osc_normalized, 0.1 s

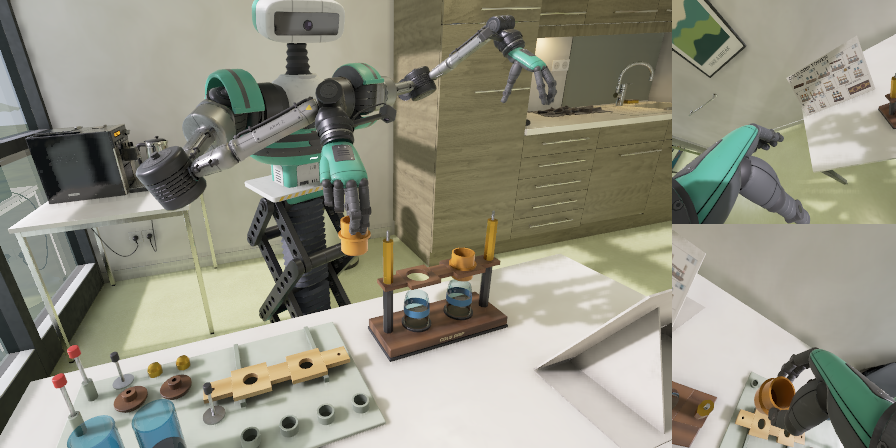R 481 -203 1061, -1 0 -100, 88 -48 -1, 41, tips 15 19 124, 23 75 126, 6 74 125, -11 43 56, -22 42 51. L 410 489 1205, -1 0 -100, -100 1 1, 96, tips 15 12 123, 21 -106 124, 4 -106 125, -13 -107 122, -28 -104 102. Base. Camera 952 -597 1309, -74 55 -38, 62 79 -5

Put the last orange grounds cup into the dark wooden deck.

[0.015, 0.136, 0.046, 0.012, -0.001, 0.055, 0.47, 0.000, 0.000, 0.000, 0.000, 0.000, 0.000, 0.000, 0.000, 0.000, 0.000, 0.000, 0.000, 0.000, 0.000, 0.000, 0.000, 0.000, 0.000, 0.000, 0.000, 0.000, -1.00, 0.000, 0.000, 0.000, 0.000, 0.000, 0.000, 0.000, 0.000, 0.000, 0.000, 0.000, 0.000, 0.000, 0.000, 0.000, 0.000, 0.000, 0.000]
